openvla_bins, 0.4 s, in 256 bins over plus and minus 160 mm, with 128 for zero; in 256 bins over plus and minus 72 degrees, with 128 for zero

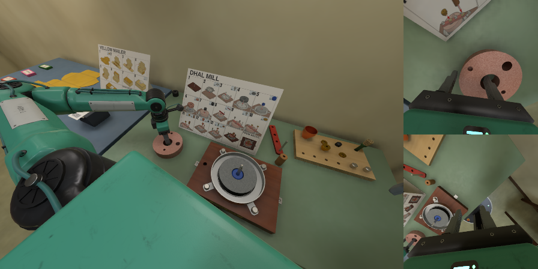R 367 116 224, 0 64 77, 45 69 -57, 44. L -175 6 669, 0 64 76, 28 73 -62, 64. Base. Camera 547, 0 -65 -76

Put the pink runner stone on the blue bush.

128 128 128 128 128 128 103 128 127 126 128 128 128 91 128 128 128
